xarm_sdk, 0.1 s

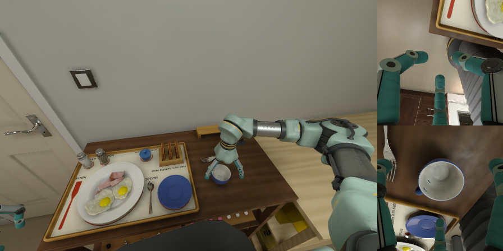R 426 -264 93, 0 0 -100, -97 24 0, 142, tips 0 -84 145, 73 42 145, -72 41 146. L 337 412 188, 1 0 -100, 61 -79 0, 44, tips 0 30 147, 26 -15 147, -26 -15 147. Base. Head -15 40. Camera 107 -22 651, 74 -20 -64, -27 -96 0
right.set_servo_cartesian([426.2, -264.3, 93.2, 179.9, -0.3, -103.8])
right.set_gripper_position(850)
right.move_thumb(0.0, -83.6, 145.4)
right.move_index(73.3, 41.9, 145.3)
right.move_middle(-71.9, 41.4, 145.6)
left.set_servo_cartesian([337.1, 412.4, 188.4, 179.9, -0.4, 37.6])
left.set_gripper_position(262)
left.move_thumb(0.0, 29.8, 146.6)
left.move_index(25.7, -14.9, 146.5)
left.move_middle(-26.0, -15.3, 146.7)
base.move(0.0, 0.0, 0.0)
head.move(-15.5, 40.0)

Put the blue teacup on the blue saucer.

right.set_servo_cartesian([425.1, -264.2, 69.1, 180.0, -0.3, -104.8])
right.set_gripper_position(790)
right.move_thumb(0.0, -74.6, 146.4)
right.move_index(63.3, 35.9, 146.2)
right.move_middle(-62.9, 36.4, 146.6)
left.set_servo_cartesian([337.2, 412.4, 188.4, 179.9, -0.4, 37.6])
left.move_thumb(0.0, 29.4, 146.3)
left.move_index(25.5, -15.2, 146.6)
left.move_middle(-26.3, -15.4, 146.8)
base.move(0.0, 0.1, 0.0)
head.move(-15.5, 39.9)
